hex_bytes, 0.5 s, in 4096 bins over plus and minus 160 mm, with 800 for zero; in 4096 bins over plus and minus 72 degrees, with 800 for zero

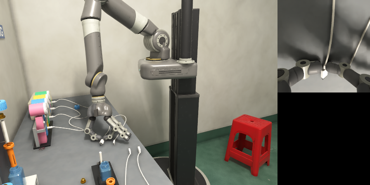R -186 454 795, 5 97 -22, 100 -6 -5, 5, tips 0 -15 158, 30 120 161, 0 14 160, -30 120 161. Base. Camera 462, -1 28 96, 100 4 0

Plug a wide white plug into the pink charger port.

7DE803765800800800F8A8008008008008047FA800800800800800800800800800
